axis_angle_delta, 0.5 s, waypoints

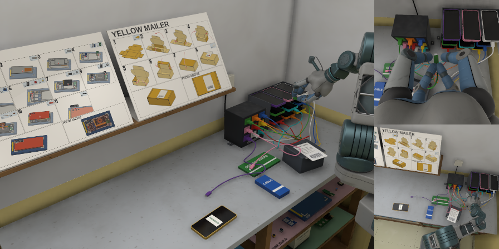R -166 -535 234, 2 -69 -73, -71 50 -49, 17, tips 0 -26 157, 26 0 157, 0 9 156, -9 0 156. Base. Camera 1098 218 854, -57 -67 -47, -76 66 -1

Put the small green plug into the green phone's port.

position: -5.8 -4.8 -11.6; rotation: 0.89 0.11 -0.43 5.9; gripper: 0.2; index: 0.0 0.0 0.0; middle: 0.0 -1.8 -1.2; ring: 1.8 0.0 -1.2
